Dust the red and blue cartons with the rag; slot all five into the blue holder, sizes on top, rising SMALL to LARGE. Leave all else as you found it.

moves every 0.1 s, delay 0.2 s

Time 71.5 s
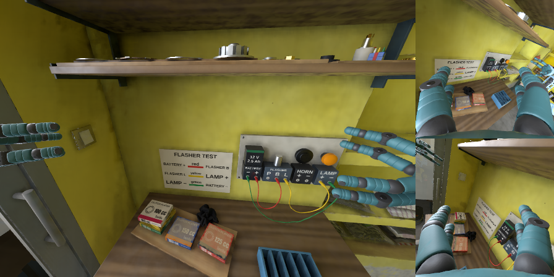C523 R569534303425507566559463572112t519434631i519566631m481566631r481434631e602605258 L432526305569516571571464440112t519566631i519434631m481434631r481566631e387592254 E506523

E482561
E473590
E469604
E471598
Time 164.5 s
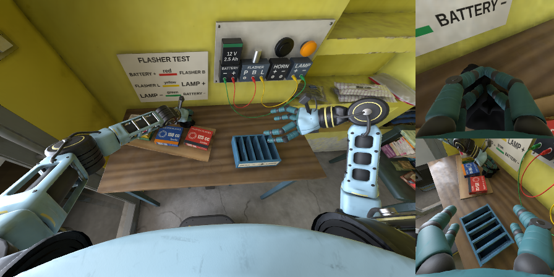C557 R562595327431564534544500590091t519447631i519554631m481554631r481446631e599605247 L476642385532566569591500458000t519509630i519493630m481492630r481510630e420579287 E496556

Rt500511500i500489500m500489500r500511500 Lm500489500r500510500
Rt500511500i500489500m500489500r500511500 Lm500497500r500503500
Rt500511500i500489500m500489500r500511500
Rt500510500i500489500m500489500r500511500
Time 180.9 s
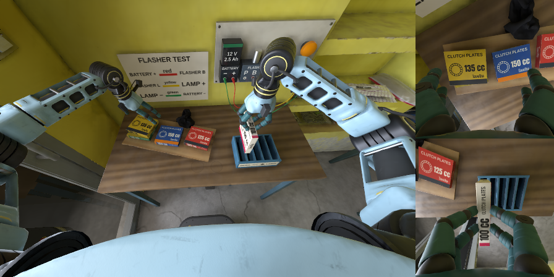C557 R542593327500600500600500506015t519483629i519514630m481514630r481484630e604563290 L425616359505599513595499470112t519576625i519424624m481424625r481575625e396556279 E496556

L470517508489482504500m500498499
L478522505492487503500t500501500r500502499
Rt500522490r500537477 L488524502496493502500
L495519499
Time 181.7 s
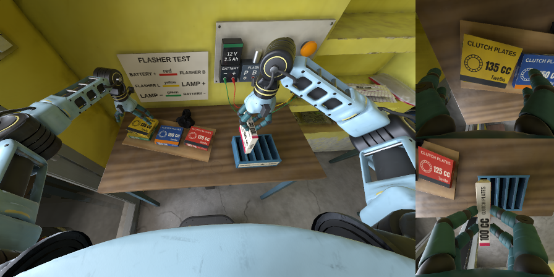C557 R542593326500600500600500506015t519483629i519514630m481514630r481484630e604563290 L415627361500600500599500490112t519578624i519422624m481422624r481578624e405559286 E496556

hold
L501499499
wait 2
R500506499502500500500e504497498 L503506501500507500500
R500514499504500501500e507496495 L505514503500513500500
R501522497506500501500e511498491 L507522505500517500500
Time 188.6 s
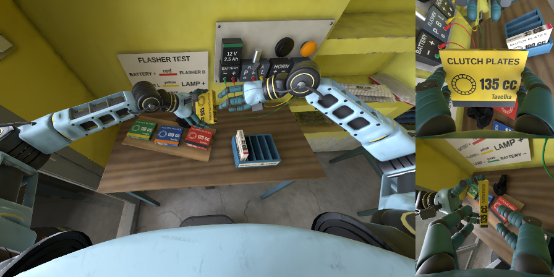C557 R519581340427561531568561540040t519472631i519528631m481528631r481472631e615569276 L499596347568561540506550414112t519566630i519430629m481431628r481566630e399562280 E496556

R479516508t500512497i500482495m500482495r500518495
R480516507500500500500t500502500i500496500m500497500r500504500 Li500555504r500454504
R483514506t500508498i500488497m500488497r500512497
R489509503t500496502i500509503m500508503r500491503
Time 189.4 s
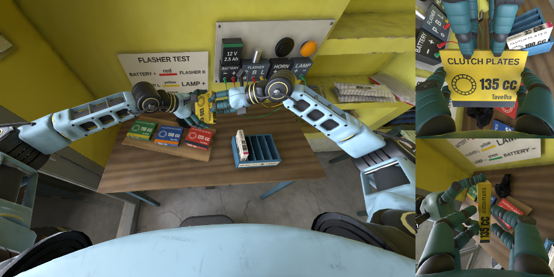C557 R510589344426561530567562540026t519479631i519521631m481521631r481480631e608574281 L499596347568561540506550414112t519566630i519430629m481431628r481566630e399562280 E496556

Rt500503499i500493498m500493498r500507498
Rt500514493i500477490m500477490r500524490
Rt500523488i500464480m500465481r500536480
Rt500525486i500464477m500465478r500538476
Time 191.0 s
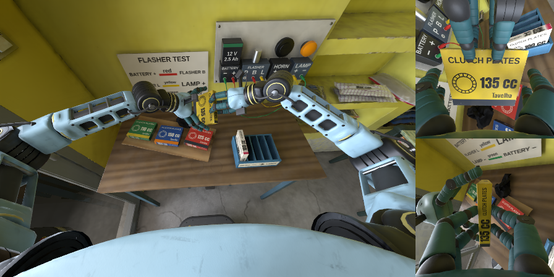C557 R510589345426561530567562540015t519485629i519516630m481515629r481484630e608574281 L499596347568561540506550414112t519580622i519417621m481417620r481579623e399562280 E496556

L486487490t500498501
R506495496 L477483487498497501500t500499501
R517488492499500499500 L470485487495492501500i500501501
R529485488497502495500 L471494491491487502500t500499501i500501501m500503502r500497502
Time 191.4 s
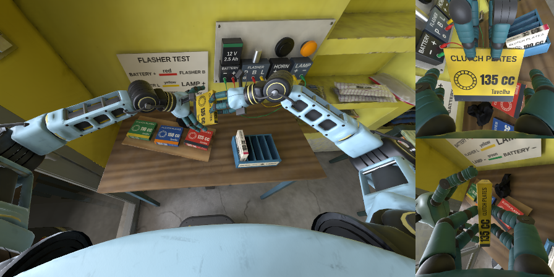C557 R511589344426561530567562540015t519485629i519516630m481515629r481484630e609574281 L493592344567562541507549413112t519579623i519421623m481421623r481579623e396561277 E496556

R538487487494503489500 L476504496489484503500t500495502i500506503m500508504r500491504
R543492487491504484500 L481511501488482503500t500499500i500501500m500501500r500499500e499494500
R544495488490505481500 L484515504487482504500t500501500m500499499
R544496488489505480500 L484516504487481504500t500502500i500498500m500497499r500503499
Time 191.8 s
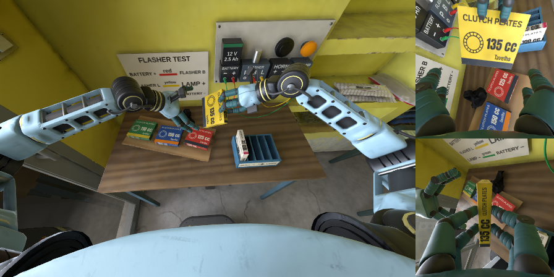C557 R524585340436572527577555533015t519485629i519516630m481515629r481484630e614568278 L485594344557569544523538411112t519576624i519424624m481425625r481575625e392558274 E496556

R544496487489505480500 L484516504487481504500t500501500i500499500
R544496487489505480500 L484515504488481503500r500501500
R544497487489505480500 L485515504488481503500
R544497487489505480500 L485515503488482504500t500499500
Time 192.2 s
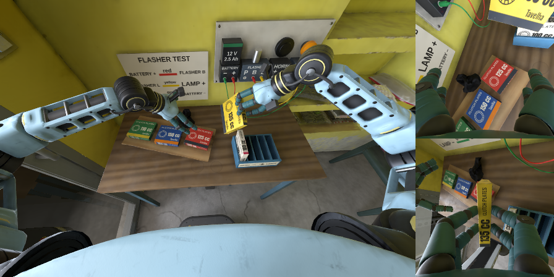C557 R537585337454586522588541524015t519485629i519516629m481515629r481484630e617562276 L480599345546577544539527412112t519578624i519422624m481422624r481577624e393558275 E496556

R544497488488505479500t500522489r500536476 L484516504488481504500
R544497488488505479500 L484516504488481504500
R544497487489506479500 L484516504488481504500
R541501488490505481500 L484515504488482504500t500499500i500502501m500504502r500496502
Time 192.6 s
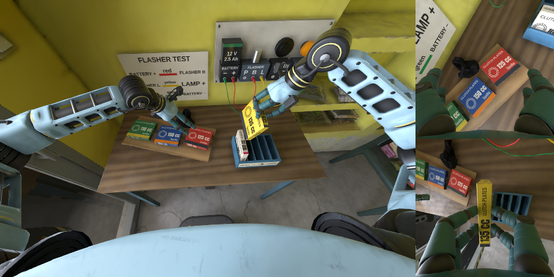C557 R553584333476597512597522514015t519485629i519516629m481515629r481485630e618558277 L474605347533585541558516420112t519577624i519423624m481422624r481578624e395558278 E496556

R536508489491505483500 L484515504488482503500t500496502i500508503m500510504r500491504
R527516492493503487500 L484515504488481503500t500500501i500502501m500504501r500497501
R515523495496502492500 L485516504487481503500t500497502i500506503m500507503r500494503
R506522497498501496500 L484516504487481504500t500502500i500498500m500498500r500501500
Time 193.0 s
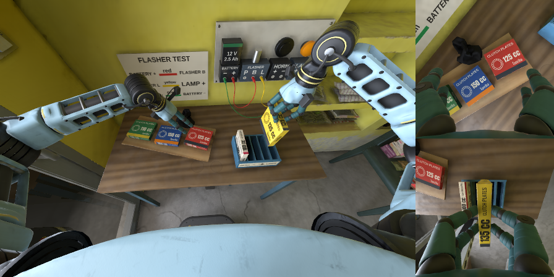C557 R567588329498600501600502507015t519485629i519516630m481515629r481485630e619556276 L468612349520592533576507435112t519575625i519427626m481428627r481572626e398559280 E496556

L484516505488482504500i500497499m500495498r500504498
R500505498 L484515504488482504500t500502499
L484515504488481504500r500504498
L484516504488481504500t500499500i500499500r500501500
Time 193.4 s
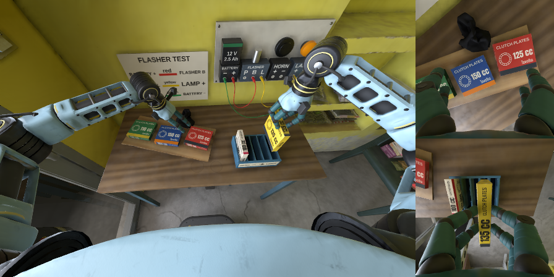C557 R568593329500600500600500506015t519485629i519516630m481515629r481485630e619558275 L463617350511597523587502450112t519576625i519425625m481426626r481574626e402559284 E496556

L484516505488481504500
L484517505488482503500
L484519505489482503500
L486522503491485503500
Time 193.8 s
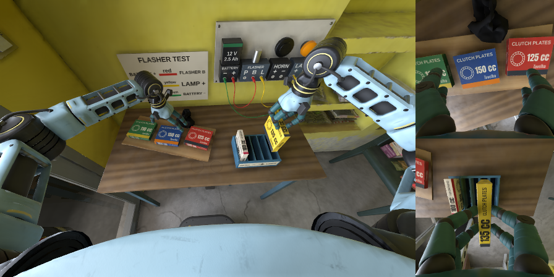C557 R568593329500600500600500506015t519485629i519516630m481515629r481485630e619558275 L457623352503600509596500471112t519575625i519424625m481424625r481576625e408561287 E496556

L491525502494490502500
L495522500
L498514499
hold
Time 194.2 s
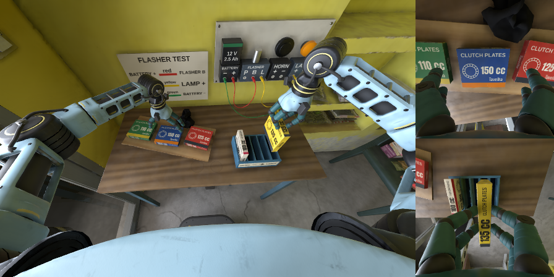C557 R568593328500600500600500506015t519485629i519516630m481515629r481485630e619558274 L454631353500600500599500485112t519575625i519424625m481424625r481575626e412564289 E496556

hold
hold
hold
hold
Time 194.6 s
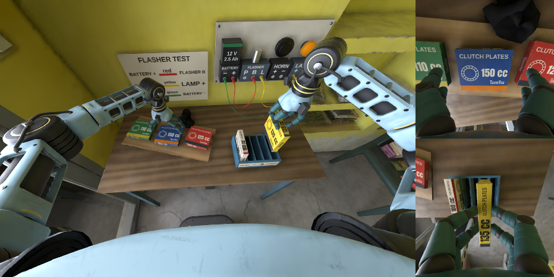C557 R568593328500600500600500506015t519485629i519516630m481515629r481485630e619558275 L453633353500600500599500485112t519575625i519424625m481424625r481575626e413564289 E496556

hold
L499499499
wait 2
R499506499502499500500 L498510499t500502499i500499499m500499499r500502499
R498513499504499500500 L498519499
R498521497506499500500 L498526498
R499524494508499500500t500521490r500537475 L499526499m500499500r500501499
R500525492508500501500 L499525498
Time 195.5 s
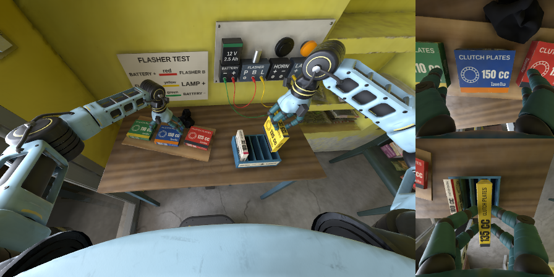C557 R568597329500600504600500507015t519485629i519516630m481515629r481485630e620558273 L453638353500600500599500485112t519577625i519423625m481423624r481577625e414567289 E496556

R500524492507500501500 L499522499t500494504i500505504m500504503r500493504
R500521494 L499515498i500505503m500505503r500494503
R500517497 L500507499t500494504i500506504m500506504
R499513498 Lt500494504i500507504m500505504r500496503
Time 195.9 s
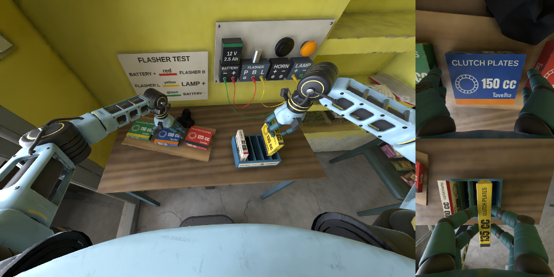C557 R568606327499599512600500507015t518485629i519516629m481516629r481485630e623559267 L453646353500600500599500485112t519573627i519426627m481425626r481573627e416570289 E496556

R499509498 Lt500499501i500503502m500505503r500501500
R499506497499500500500 Lt500492503i500510504m500509503r500494503
R499504497498500500500 Lt500480506i500528507m500527507r500475507
R499505499497500500500 Lt500467507i500547507m500545507r500455507
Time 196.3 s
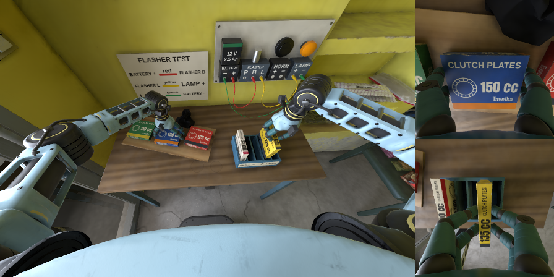C557 R568610327499599512600500507015t518485629i519516629m481516629r481485630e623560267 L453646353500600500599500485112t519572628i519428628m481428628r481573628e416570289 E496556

R499506501496500499500 Lt500464506i500552505m500550505r500450505
R499510505495500499500 Lt500465506
R499514507494500499500 Li500552505m500550505
R499518507495500500500 Lr500453505
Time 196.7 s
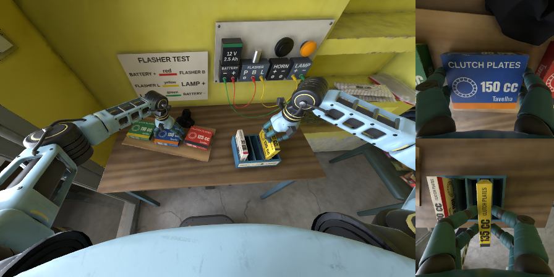C557 R568612327499600508600500507015t519485629i519516629m481516629r481485630e622561269 L453646354500600500599500485112t519569629i519430629m481430629r481569629e416570289 E496556

R499520505496500500500
R499519503497500500500
R498517502
R499513500
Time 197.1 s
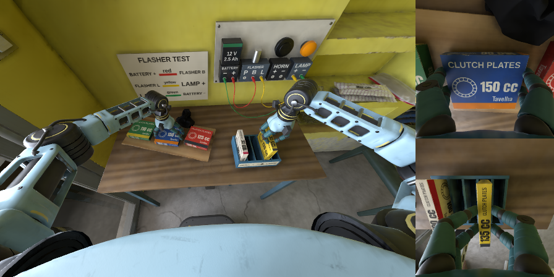C557 R568619329499600502600500507015t519485629i519516629m481516629r481485630e619565272 L453646353500600500599500485112t519569629i519430629m481430629r481569629e416570289 E496556

R499509500
R499504499
hold
R499500499
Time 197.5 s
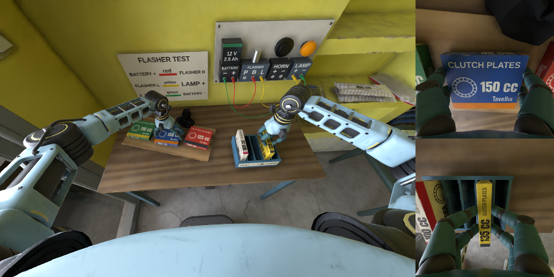C557 R568624330500600500600500507015t519484629i519516629m481515629r481485630e619566272 L453646354500600500599500485112t519569629i519430629m481430629r481569629e416570289 E496556

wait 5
Lt500483505i500526507m500525507r500477506
Lt500501500i500501500m500501500r500501500
Lt500502499i500498499m500498499r500502499
Lt500503498i500497498m500497498r500503498
hold
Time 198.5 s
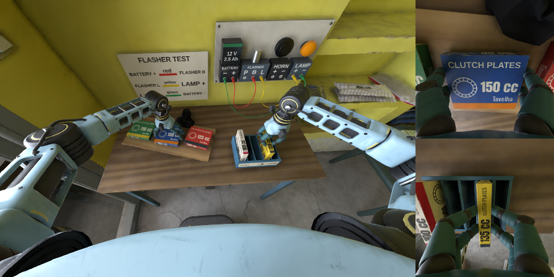C557 R568624329500600500600500507015t519484629i519516629m481515629r481485630e619566272 L453646353500600500599500485112t519572628i519428627m481428627r481572627e416570289 E496556

hold
Lm500499499
hold
Lt500498502i500504503m500503503r500498502
Lm500503502
Lt500502499i500505503m500504503
Lt500499500i500502501m500502501r500500501
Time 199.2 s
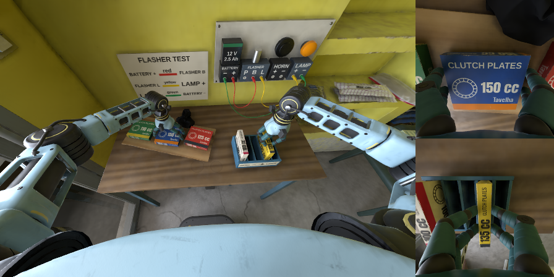C557 R568624329500600500600500507015t519484629i519516629m481515629r481485630e619566272 L453646353500600500599500485112t519573627i519427627m481427627r481573627e416570289 E496556

Rt500520491m500465478r500537474 Lt500488505i500519506m500519506r500483506
Lt500475508i500539508m500538508r500464509
R499500499500500500500 Lt500466507i500553505m500552505r500449506
Re500496502 Lm500551505
Li500552504
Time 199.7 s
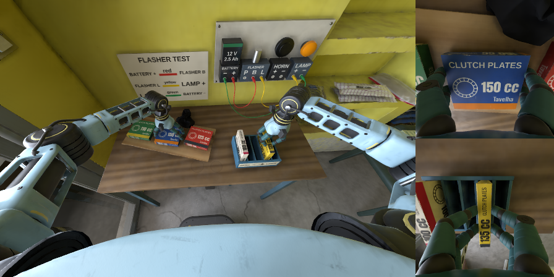C557 R568624329500600500600500507015t519484630i519515629m481515629r481485630e619566272 L453646353500600500599500485112t519571628i519431629m481431629r481571628e416570289 E496556

hold
hold
hold
R500500499t500511496i500481491m500481491r500521489 L499487499
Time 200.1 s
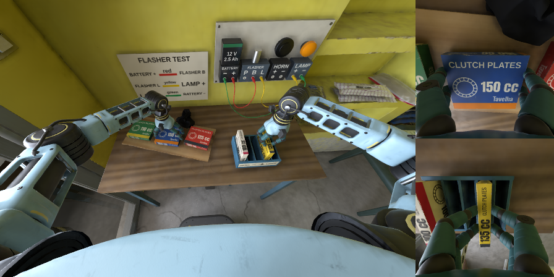C557 R568624329500600500600500507015t518484630i519515629m481515629r481485630e619565272 L453646353500600500599500485112t519569628i519431629m481431629r481570628e416570289 E496556

Rt500501500i500501500m500501500r500501500 L500471498
Rt500498500i500502500m500502500r500498500 L504456498503504499500
R500499498i500501500m500501500r500499500 L510452497506509499500
R500491498 L515458496509514498500
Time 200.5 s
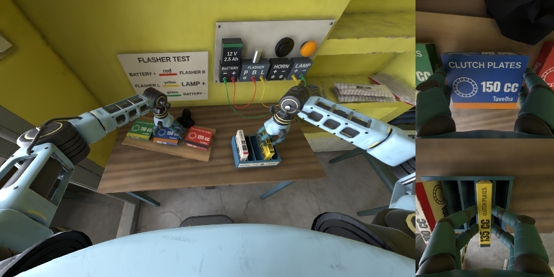C557 R568624329500600500600500507019t518483630i519518630m481518630r481483630e619565272 L453639353500600501599500484112t519569628i519431629m481431629r481570628e413567289 E496556

R500482499 L518469495511517497500m500552504
R499472499t500499500i500500499m500500499r500500499 L520477494512518496500
R498465499t500498500i500502500m500502500r500498500 L521480495512519496500
R496462500501500502500t500496501i500504501m500503501r500496501 L521482495512519496500
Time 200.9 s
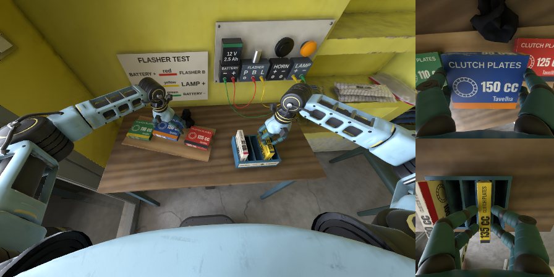C557 R568619329500600500600500508020t518482630i519518630m481518630r481482630e619563272 L459627352504599513594500466112t519569628i519431629m481431629r481570628e407563287 E496556

R492462501502499504500t500495501i500505501m500505501r500494501 L520483495513520497500
R485464502504498507500i500505501m500505501r500495501 L521483495513520496500
R479467503506497510500t500497501i500504501m500505501r500496501 L520482495513519496500
R474474504507497512500 L521482495513519496500
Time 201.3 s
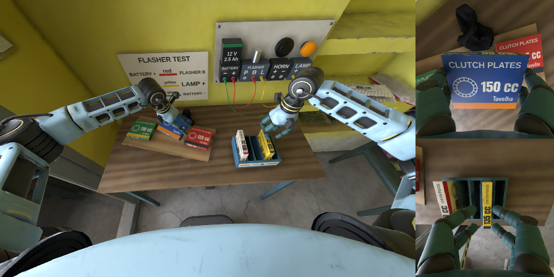C557 R564605330494600504599506509030t518477631i519523630m481523630r481477631e620560273 L468620351514595528582505443112t519569628i519431629m481431629r481570628e404561284 E496556

R472479505507497514500t500498500i500503500r500498500 L520482495513519496500
R470483506508497515500i500502500r500498500 L521483495512520496500
R470485506508496516500t500498500i500502500m500502500r500498500 L520483495512520497500
R470485505508496516500 L520483495513519497500
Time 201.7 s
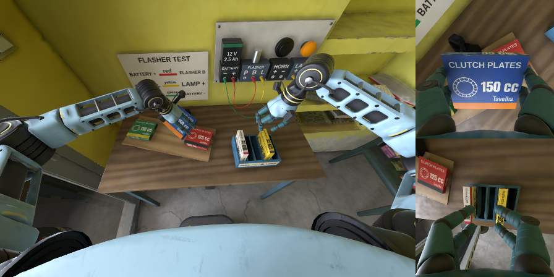C557 R556598332480597511597519513034t518475631i519525631m481525631r481475631e620560273 L474615350524590537569511428112t519569628i519431629m481431629r481570628e401561282 E496556

R470485505508496515500i500501500 L520483495513519496500
R470485505509496515500r500499500 L520483495513519496500
R470485505509496515500t500499500i500501500m500501500r500498500 L519483496513519496500
R470486505509496516500 L520483496513520496500e497497498
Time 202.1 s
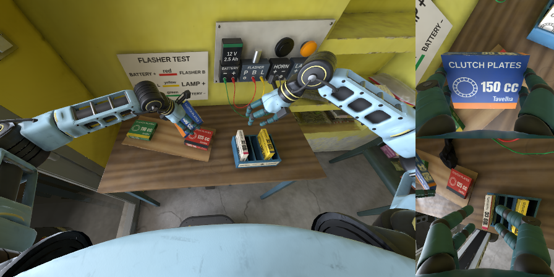C557 R545593335462591518592534520037t518473631i519526631m481527631r481474631e619561273 L482609349537583543551520417112t519569628i519431629m481431629r481570628e399561281 E496556

R470486505509497516500t500499500i500501500m500501500 L520483496513520496500
R470486506509497516500i500501500 L520483496513519496500
R470486506508496515500t500499500i500502500m500501500r500499500 L520483496513519496500
R470486505508496515500i500501500m500501500 L520483496513519496500
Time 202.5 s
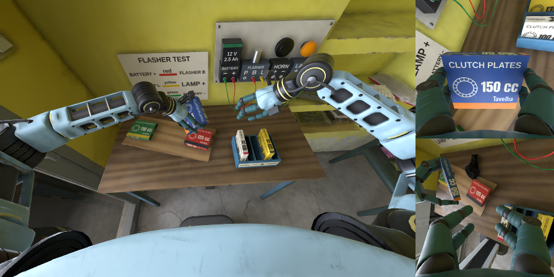C557 R533587337444579526582549529039t518472631i519527631m481527631r481472631e619563273 L490603348552573545529534411112t519570628i519431629m481431629r481570628e398560280 E496556

R471486505508496514500t500499500i500501500m500501500r500499500 L520483496513519496500
R473488504508497513500m500501500 L518484496512518497500
R477489504507498512500 L516486497510515497500
R485492502 L510491498507510498500
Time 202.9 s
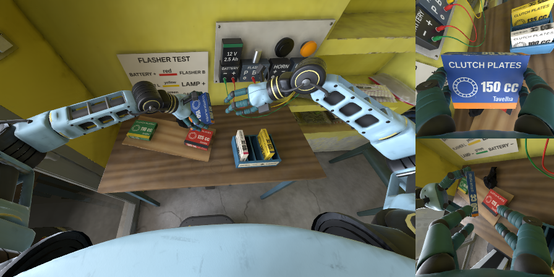C557 R524583339432568529573557537040t518472631i519528631m481528631r481472631e617566275 L497598347563565542513545412112t519570628i519431629m481431629r481570628e399560280 E496556

R493496500502499505500 L505495498
R498498499
hold
hold
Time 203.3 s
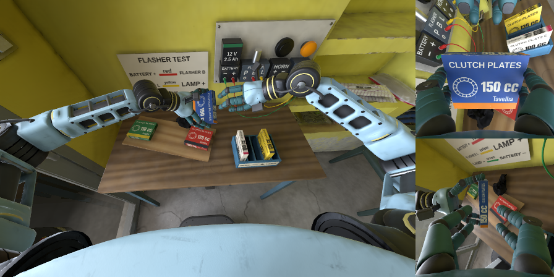C557 R520581340427561530568562540041t518472631i519528631m481529631r481471631e616567275 L500595347568561540506550414112t519570628i519431629m481431629r481570628e399560281 E496556

R493505502t500501500i500499500m500499500r500501500 Lt500470506i500553504
R486511505501499500500t500506499i500493499m500492499r500508499
R480515508t500503500i500497500m500497500r500504500
R479516508t500508498i500488497m500488497r500512497
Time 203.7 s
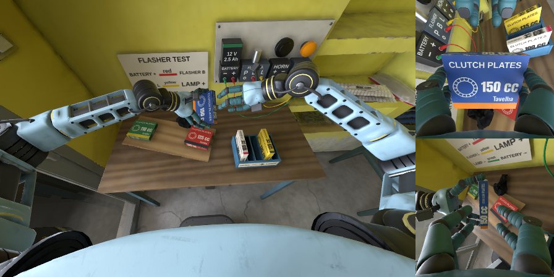C557 R517583342427561530568562541035t518474631i519526631m481525631r481474631e615568277 L499595347568561540506550414112t519570628i519431629m481432629r481570628e399561281 E496556

R480515507t500502500i500498500m500499500r500501500
R482514505t500507498i500490497m500489497r500511497
R488509503t500498501i500503502m500503502r500497502
Rt500498501
